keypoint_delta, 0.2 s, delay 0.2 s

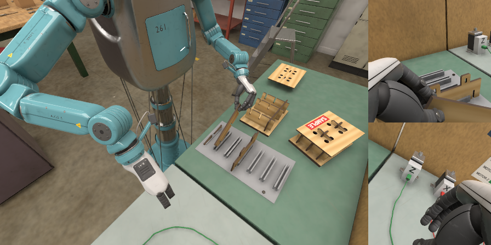R -65 470 186, 12 99 8, 56 0 -83, 23, tips 15 28 124, 21 65 126, 4 66 125. L 228 548 573, -36 79 -49, -71 12 70, 0, tips 16 -37 124, 21 -54 126, 4 -52 125. Base. Camera 1587, -2 74 67, 100 2 0

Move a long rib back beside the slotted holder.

R500500500497500503502500496t500500500i500499500m500500500 L512532513489482481483483488t502481493i499511496m500507496 B500500500
